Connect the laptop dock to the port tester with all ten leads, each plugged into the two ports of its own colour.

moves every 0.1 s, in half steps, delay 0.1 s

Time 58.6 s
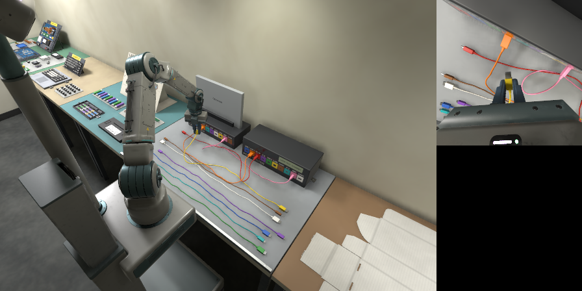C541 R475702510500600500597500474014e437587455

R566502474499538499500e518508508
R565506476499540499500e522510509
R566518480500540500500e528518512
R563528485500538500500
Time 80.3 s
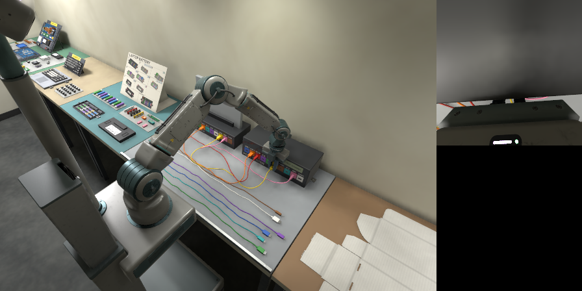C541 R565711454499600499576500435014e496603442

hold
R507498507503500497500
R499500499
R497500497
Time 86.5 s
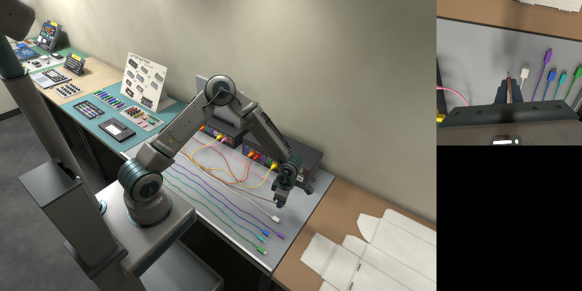C541 R563707400500600500459500409009e500595429

R503472538500462500500
R503480544500462500500
R504486545500462500500
R502492547500462500500
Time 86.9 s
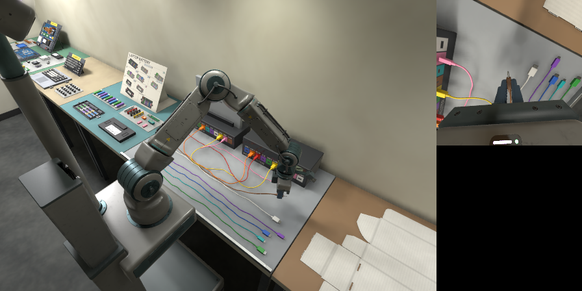C541 R564703409500600500485500401009e497592431

R502496547500462500500
R502498547500462500500
R502500547500462500500
R502500550501462501500
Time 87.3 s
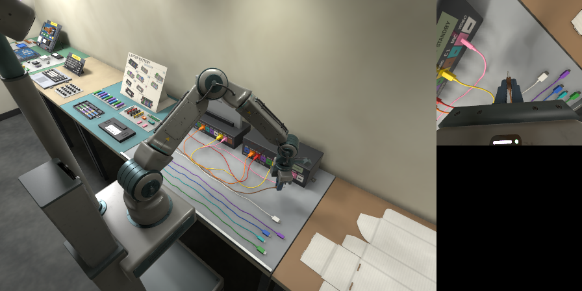C541 R564702418500600500512500401009e495591432

R502500550501462501500
R504500548500462500500
R504502548500462500500e494508514
R504504548500462500500
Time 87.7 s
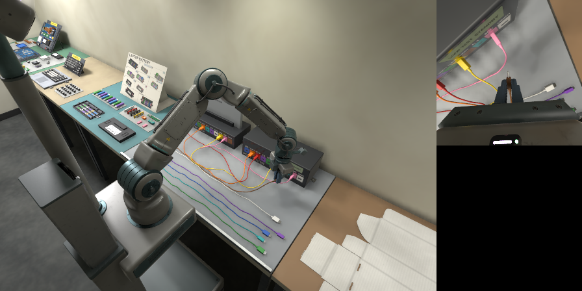C541 R565702428500600500539500408009e494592434

R504508545500462500500
R505510544500462500500
R507516543501462499500
R508522541500462500500
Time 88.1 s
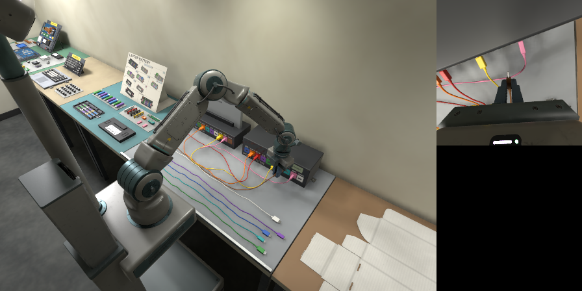C541 R566704438500600500562500422009e495594436

R509528533500466500500
R509534524500476500500
R508528517501486499500
R508514512
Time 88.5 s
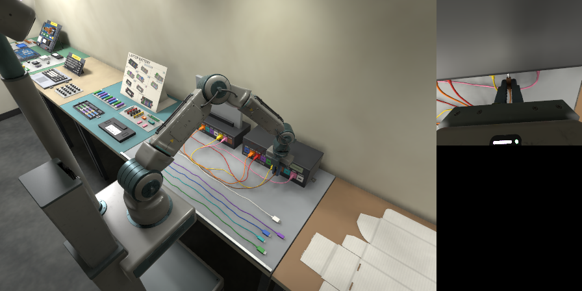C541 R567711443500600500575500434009e497599437

R505504509
R503500503
hold
hold
R504498504499500501500
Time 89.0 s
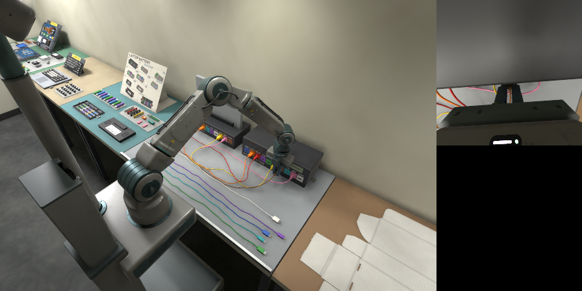C541 R568711444501600500576500435009e498600437

R507496507497502500500
R508498509497502500500
R507498507
R508500509
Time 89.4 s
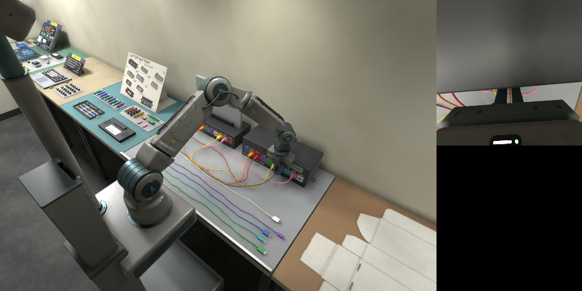C541 R569711446500600499575499434009e498601438

R507500507
hold
R503498503
hold
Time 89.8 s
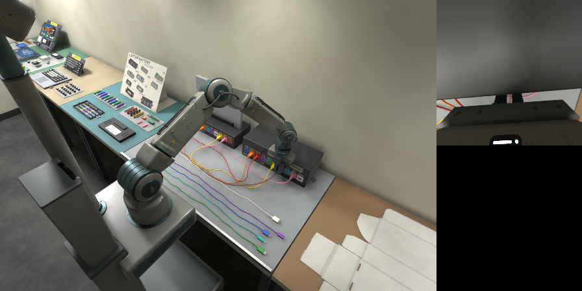C541 R570711447500600499575499434009e499602438

hold
R514498515500500500500
R524498526
R524498526
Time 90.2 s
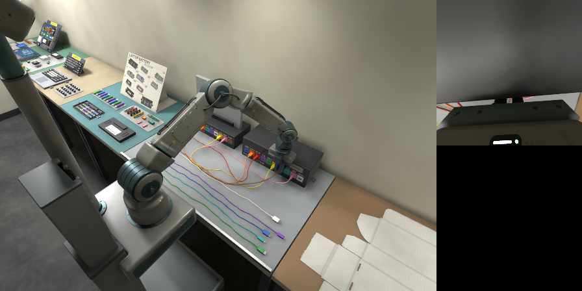C541 R572711449499600498575499434009e500605439

hold
R508498506
R500498497e491490503
R499498496
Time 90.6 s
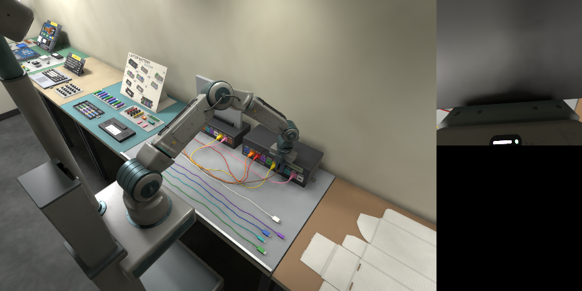C541 R572711449499600498575499434009e499605439

R497498497
hold
hold
R497498497499500501510
R499498496499500501506
